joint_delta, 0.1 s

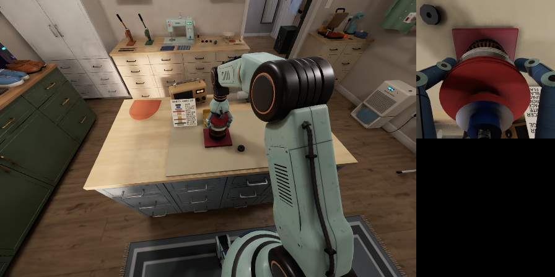R joints -9 35 78 -1 62 -50, 571 90 145, 0 0 -100, 51 86 0, 95, tips 0 -56 147, 47 27 147, -48 28 146. Torso joints 300. Base. Head -6 51. Camera 46 202 667, 62 -7 -78, -11 -99 0

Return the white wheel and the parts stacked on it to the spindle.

R501504507500488499485t500510500i484493499m516492499 B500500500
